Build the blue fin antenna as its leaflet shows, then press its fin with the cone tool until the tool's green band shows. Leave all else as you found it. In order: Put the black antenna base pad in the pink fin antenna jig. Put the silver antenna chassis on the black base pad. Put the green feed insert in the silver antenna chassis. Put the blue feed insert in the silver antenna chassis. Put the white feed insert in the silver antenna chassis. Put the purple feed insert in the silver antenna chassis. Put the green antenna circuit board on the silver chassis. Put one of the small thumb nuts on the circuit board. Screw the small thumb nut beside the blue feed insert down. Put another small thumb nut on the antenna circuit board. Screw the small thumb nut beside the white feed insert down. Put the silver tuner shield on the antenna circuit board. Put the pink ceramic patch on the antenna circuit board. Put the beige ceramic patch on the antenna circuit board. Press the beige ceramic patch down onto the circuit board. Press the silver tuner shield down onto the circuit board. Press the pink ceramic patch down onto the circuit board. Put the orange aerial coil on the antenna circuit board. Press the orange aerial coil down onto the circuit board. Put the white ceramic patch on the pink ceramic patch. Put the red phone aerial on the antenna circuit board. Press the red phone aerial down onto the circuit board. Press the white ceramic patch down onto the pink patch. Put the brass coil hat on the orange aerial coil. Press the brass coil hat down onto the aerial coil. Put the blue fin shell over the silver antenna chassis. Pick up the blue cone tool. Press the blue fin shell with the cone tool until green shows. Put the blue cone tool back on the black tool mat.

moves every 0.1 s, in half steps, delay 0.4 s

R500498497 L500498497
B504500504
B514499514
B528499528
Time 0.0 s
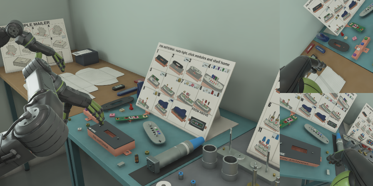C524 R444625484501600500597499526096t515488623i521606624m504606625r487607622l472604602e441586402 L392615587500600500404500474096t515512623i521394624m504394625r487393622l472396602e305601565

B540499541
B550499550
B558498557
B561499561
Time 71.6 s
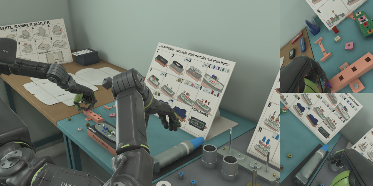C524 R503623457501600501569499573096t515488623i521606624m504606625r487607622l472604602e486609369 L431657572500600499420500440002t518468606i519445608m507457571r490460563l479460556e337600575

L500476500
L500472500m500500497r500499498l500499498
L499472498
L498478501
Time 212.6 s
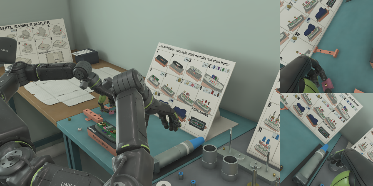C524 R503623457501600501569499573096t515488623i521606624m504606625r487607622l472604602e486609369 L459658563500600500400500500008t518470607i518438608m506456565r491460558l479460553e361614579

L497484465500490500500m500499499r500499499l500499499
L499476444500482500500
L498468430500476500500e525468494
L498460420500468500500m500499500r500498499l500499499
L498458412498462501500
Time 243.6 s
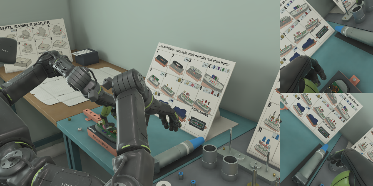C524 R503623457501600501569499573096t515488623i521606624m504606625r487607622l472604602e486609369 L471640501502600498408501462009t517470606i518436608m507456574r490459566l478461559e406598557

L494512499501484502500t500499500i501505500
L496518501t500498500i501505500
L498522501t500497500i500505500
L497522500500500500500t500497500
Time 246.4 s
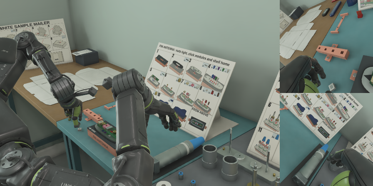C524 R503623457501600501569499573096t515488623i521606624m504606625r487607622l472604602e486609369 L429656535501600499505499400016t517475607i518432607m506456574r490460566l478461559e384580563

hold
L498510501503502500500
L498522504
L497518502501502502500
hold
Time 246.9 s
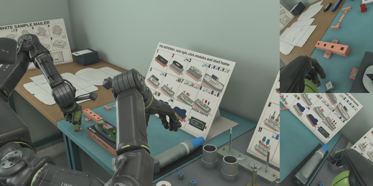C524 R503623457501600501569499573096t515488623i521606624m504606625r487607622l472604602e486609369 L428659535501600499507499400016t517475607i518432607m506456574r490460566l478461559e385582563

hold
hold
Lt500495500i500504501
hold
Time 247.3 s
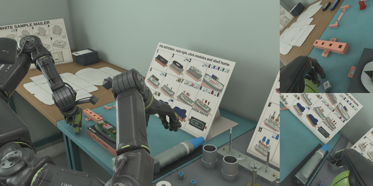C524 R503623457501600501569499573096t515488623i521606624m504606625r487607622l472604602e486609369 L428662536500600501506501400016t517475607i518432607m506456574r490460566l478461559e387583563

Li500505501
Li500505500
Lt500499500i501506500
Lt500503500i501506500
Li501506500
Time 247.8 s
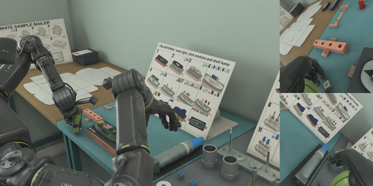C524 R503623457501600501569499573096t515488623i521606624m504606625r487607622l472604602e486609369 L428662535500600501506501400010t517471607i518435608m506456574r490460566l478461559e387583563

Li501506500
Li501506499
Lt500499500i500504499
Lt500496499i500502498m500500499
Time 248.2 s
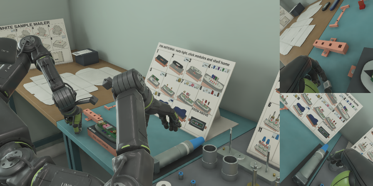C524 R503623457501600501569499573096t515488623i521606624m504606625r487607622l472604602e486609369 L428662535500600501506501400007t517471607i518441609m506456574r490460566l478461559e387583563

Lt500493498i500503497m500500497r500500497l501500497
L498496501i501504497
L498490501i501506497m500500497r500500497
L498482501m500500497r500500497l501500498
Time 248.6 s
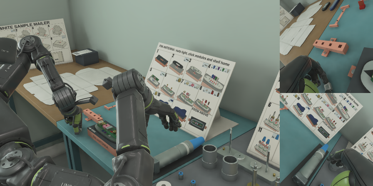C524 R503623457501600501569499573096t515488623i521606624m504606625r487607622l472604602e486609369 L428662535500600501506501400006t517472607i519446608m506456574r490460566l478461559e387583563

L498478501m500500497r500500497l500500498
L497482500m500500497l500500498
Lm500500497r500500497l500500498
hold
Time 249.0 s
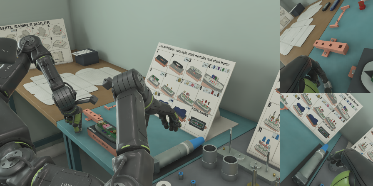C524 R503623457501600501569499573096t515488623i521606624m504606625r487607622l472604602e486609369 L428661536500600501506501400003t518468607i519444609m506456571r490460563l479461557e386582563

Lm500500497r500499498l500499498
hold
L502488499500504500500m500500497r499499498l500499498
L503468498500514500500
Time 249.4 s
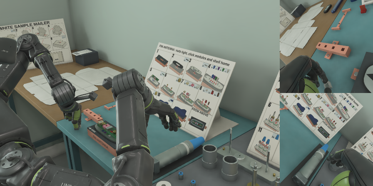C524 R503623457501600501569499573096t515488623i521606624m504606625r487607622l472604602e486609369 L428658535500600501506501400003t518468607i518444609m506456567r491460559l479460554e385581563

L516450491500528500500
L534440478500544500500m500499499r500498499l500499499e482470489
L551440465500556500500
L567448456502566499500
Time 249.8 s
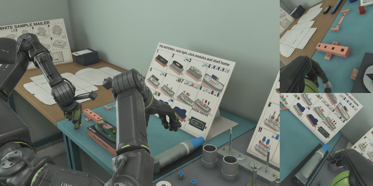C524 R503623457501600501569499573096t515488623i521606624m504606625r487607622l472604602e486609369 L429655535500600501501501400003t518468607i518444609m506456564r490460557l478459552e384580563

L576460452500570497500
L580470450499572498500
L576484452499564498500e524510495
L567500459499550498500
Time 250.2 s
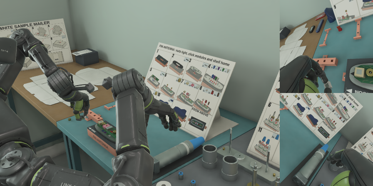C524 R503623457501600501569499573096t515488623i521606624m504606625r487607622l472604602e486609369 L439643528500600501463501407004t518468607i518444609m506455563r490458556l478458551e382575560

L548516470499536498500
L524530485499522498500
L506528495499510498500
L499514498
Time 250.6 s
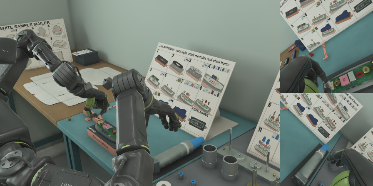C524 R503623457501600501569499573096t515488623i521606624m504606625r487607622l472604602e486609369 L456639518500600501425501434004t518468607i518444609m506455563r490458556l478458551e388577559

hold
L497498500499500498500
L498498501
hold
